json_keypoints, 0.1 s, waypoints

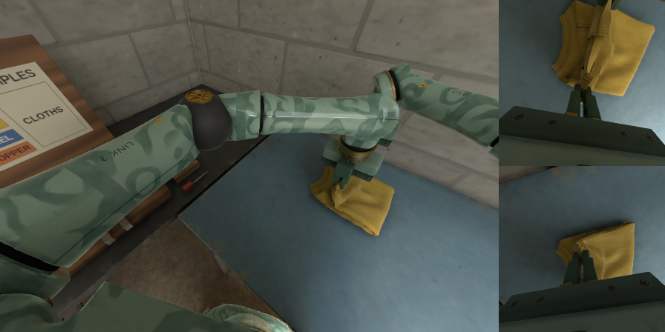R 616 -212 915, -5 -8 -100, -44 -89 9, 6. L 495 -150 915, 4 -13 -99, -42 -90 10, 7. Base. Camera 171 18 1300, 64 16 -76, 24 -97 0
{"right": {"points": [622.2, -203.2, 1034.6, 622.3, -200.5, 913.9, 610.7, -224.2, 916.3]}, "left": {"points": [490.0, -134.4, 1033.8, 489.7, -162.0, 916.2, 500.9, -138.1, 913.6]}, "base": [0.0, 0.0, 0.000]}

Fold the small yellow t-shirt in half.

{"right": {"points": [623.2, -198.1, 1020.1, 624.9, -193.6, 899.4, 612.6, -218.4, 901.5]}, "left": {"points": [491.5, -129.9, 1019.5, 491.7, -156.4, 901.7, 503.4, -131.5, 899.3]}, "base": [0.0, -0.3, 0.000]}
